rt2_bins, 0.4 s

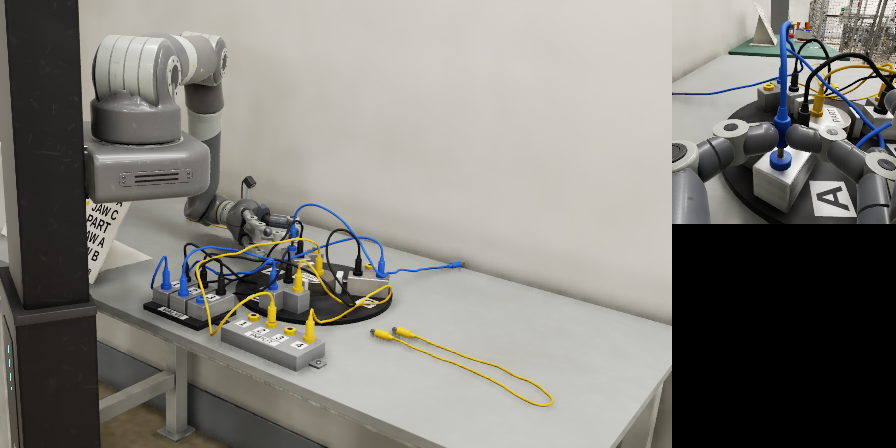R 454 215 85, 43 -90 -3, -90 -43 0, 5, tips 0 -17 159, 30 94 176, 0 11 162, -30 93 176. Base. Camera -276 -1301 636, 46 84 -30, 88 -47 6

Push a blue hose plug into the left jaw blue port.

0 128 129 118 128 128 128 255 128 130 127 128 128 128 128 124 126 128 128 128 128 128 128
